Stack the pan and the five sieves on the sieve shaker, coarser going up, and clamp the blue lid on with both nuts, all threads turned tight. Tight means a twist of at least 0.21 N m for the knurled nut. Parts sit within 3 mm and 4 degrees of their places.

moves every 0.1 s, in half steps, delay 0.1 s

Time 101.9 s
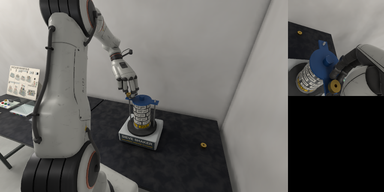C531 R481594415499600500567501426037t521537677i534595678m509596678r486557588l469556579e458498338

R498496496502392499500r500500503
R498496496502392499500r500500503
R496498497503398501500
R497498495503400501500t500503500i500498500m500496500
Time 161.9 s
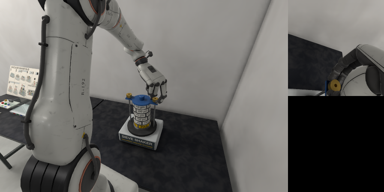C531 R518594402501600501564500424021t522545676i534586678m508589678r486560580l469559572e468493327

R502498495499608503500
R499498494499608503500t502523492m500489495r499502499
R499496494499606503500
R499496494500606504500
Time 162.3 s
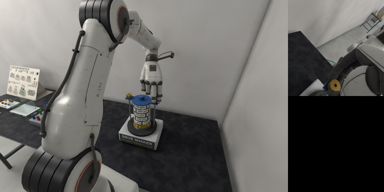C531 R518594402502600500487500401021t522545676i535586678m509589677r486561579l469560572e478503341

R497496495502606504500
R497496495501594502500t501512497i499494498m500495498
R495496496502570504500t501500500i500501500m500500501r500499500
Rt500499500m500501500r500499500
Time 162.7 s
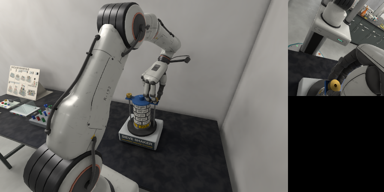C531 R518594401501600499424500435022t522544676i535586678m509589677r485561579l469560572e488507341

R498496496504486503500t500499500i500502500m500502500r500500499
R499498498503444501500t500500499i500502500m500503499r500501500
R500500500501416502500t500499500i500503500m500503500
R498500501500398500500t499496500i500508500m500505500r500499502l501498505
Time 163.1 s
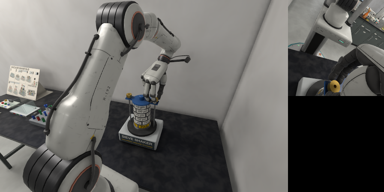C531 R518594401500600501437501422028t522541677i535588678m509591677r486561579l469560572e488506341

R498500501500390500500t499495500i499507500r500497509
R500498500499392498500t499497500r500498506l501497508
R502498499499390498500r500496506l500499505
R500498500499390498500t500501500r500497505l500500504
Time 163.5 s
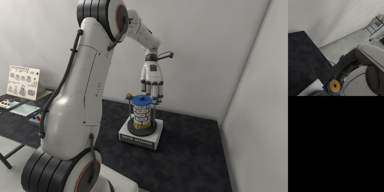C531 R518594402500600501514501401038t521536677i534595678m509596678r486558586l469556579e478503341

R497498499499392498500l501500502
R497498499499390498500r500500503l501500502
R499498498500392500500r500501502l501500502
R498498496500390500500r500501502l500500502
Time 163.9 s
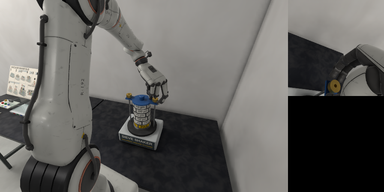C531 R518594402500600500582500443037t521537677i534596678m509596678r486556591l470556582e467493326

R496498497502394499500r500501502l500499502
R496498497503402501500t500504500i500496500m500497500
R495498496503406501500t500510500i500490500m500491500r500501501l501499501
R497498495504410500500t500504500i500498500m500499500l501500500
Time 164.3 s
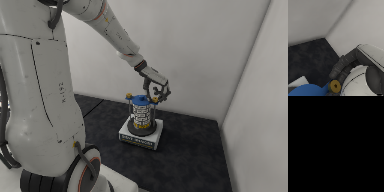C531 R517594402499600499598501517033t521539677i534594678m509594678r486557593l469556584e463486305

R498496496504438500500t499500500i500499500m500499500
Rt499498500i500496500
Rt501511498i499493499m500494499r500500498l500500498
R502500499502500499500t502521494i498489497m500490497r500500496l500500496
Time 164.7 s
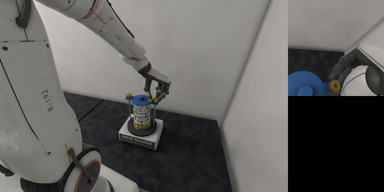C531 R517594402500600500586500551027t521541677i534588678m509592678r486557594l470556584e460484294

R501500497t503528491i498488495m499487495r500500496l501500496
R501498497500502500500r500500496l501501496
R502500499500532500500i498487496m499487495r500500496l501501496
R502500499500570500500r500500496
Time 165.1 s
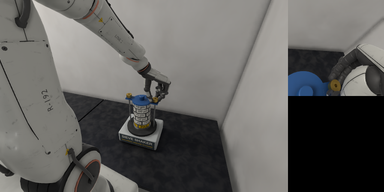C531 R517594402500600500588500548021t522545676i534587677m508589677r486557589l470556579e460484293

R504498498500590500500t502526491r500501496l500501497
R504500498497598499500r500501496l500501497
R504500498497602499500
R503498496497606499500t501526491r499501497l500501497
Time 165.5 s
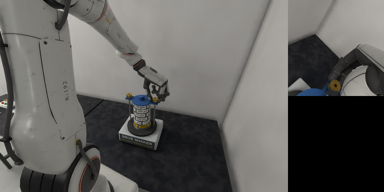C531 R517594403500600501598500482021t522545676i534586678m508589677r486558583l470558575e463486308

R503498496496608502500
R503500496496610502500r499502498l500501498
R502498495498610501500
R501498493499610503500
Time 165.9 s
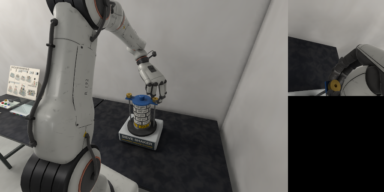C531 R518594402501600501553500415021t521545676i534586678m508589677r486559581l469559573e469495331

R499500494499610503500m500488495r500502498
R499498494499606503500
R497498495499608503500
R497498495502606504500
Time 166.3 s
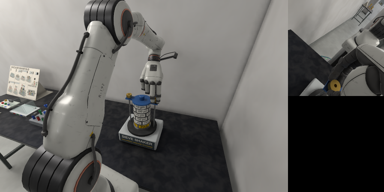C531 R518594402502600500474500403021t521545676i534586678m508589677r486561579l469559572e480505343

R495498496502600504500t501517495i499492497m500492497
R495498496502576504500t500504499i500498499m500498499
R495498496502546504500t500499500i500501500m500501500
R496498497504500503500t500499500i500502500m500502500
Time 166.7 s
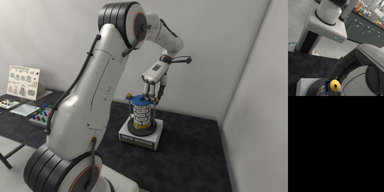C531 R518594401501600499420500439023t521543676i534586678m508589677r486561579l469559572e489506341

R497498499503458501500t500500499i500503500m500502500
R498500501503422501500t500499499i500503500m500503500
R498500501501402502500t500496499i500507500m500505500r500499502l500499502
R498500501498394501500t500495500i500507500r500495505l501496504
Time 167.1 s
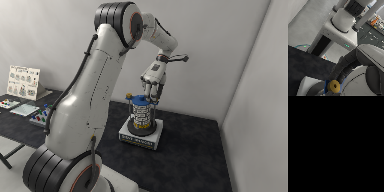C531 R518594401500600501448501414029t521540676i534589678m508592677r486561579l469559572e486506342

R500498500499390498500r500497509l501497507
R500498500499388498500t500499501r500499505l501499505
R497498499499388498500r500500503l501500503
R498498501500390500500r500500503l501500502
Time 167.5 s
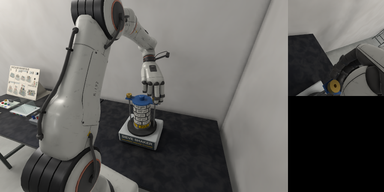C531 R518594402500600501528501404038t521536676i534596678m508596677r486558587l469556579e475501339

R497496499500390500500l500500502
R499496498500390500500r500500503l500500502
R496498497502392499500r500500503l500500503
R496498497502396499500r500500503
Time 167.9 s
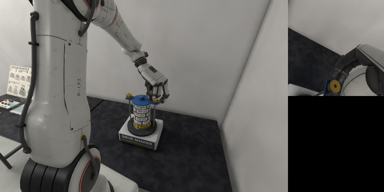C531 R518594402499600500590501456037t521537677i534596678m508596677r486557590l469556581e466491322

R496498497502398499500t500503500i500499501m500499501r500500503l501500503
R496498497502402499500t500508500i500493501m500493501
R495498496503406501500t500504500i500496500m500497500
R497498495504430500500t500508498i499496498m500496498r500500499l500500499
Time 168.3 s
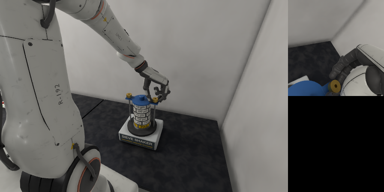C531 R517594402500600499595501530029t522542677i534592679m508592679r486557594l470556585e462485301

R501498497504466500500t501516495i499493497m500492496r500500496l500500496
Rt502526492i498489497m500488496l501500496
Rt502526492i499489498m500488496r500500496l501501496
Ri499491498r500500496l501501496
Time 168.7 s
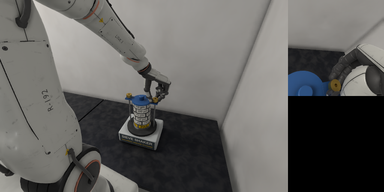C531 R517594402500600500586500551022t522545676i533587677m509590677r486557590l470556581e460484294

R502498499500520500500r500500496
R502498499500556500500r500501496l500501497
R503498501499584498500r500501496l500501497
R504498500499592498500
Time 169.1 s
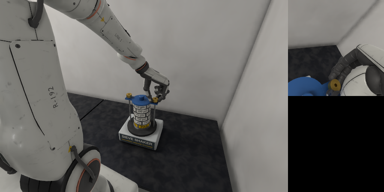C531 R517594402499600501597500525022t523546676i534587677m509590677r486557585l470557577e461485297

R504498500497596499500m499488495r499501496l500501497
R505498497497600499500
R505498497496604500500
R504498495496604502500i498492497r500502498l500501498
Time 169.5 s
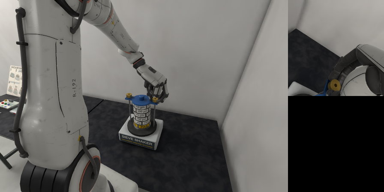C531 R517594403501600501588500452022t523545676i534587677m508590677r486558581l469558573e465489317

R503498494498594501500t500517495i499494498m500492497r500501499l500501499
R502498495498568501500t500505498i500498499m500498499l500500501
R502498495499534503500t500499500i500501500m500501500r500499501
R500498496499502503500t501499500i500502500m500501500
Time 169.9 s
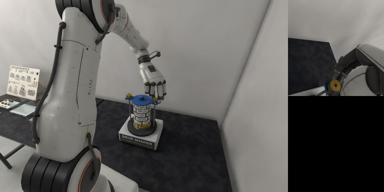C531 R518594402501600500546500411023t522544676i534587677m508590678r486559580l469559573e471497334

R500498496499474503500t501499500i500503500m500502500
R498500496500440500500t500499500i500503500m500503500
R499500498500410500500t499496500i500505501m500504500r500499503l501499502
R496498497501396502500t498495500l501498505
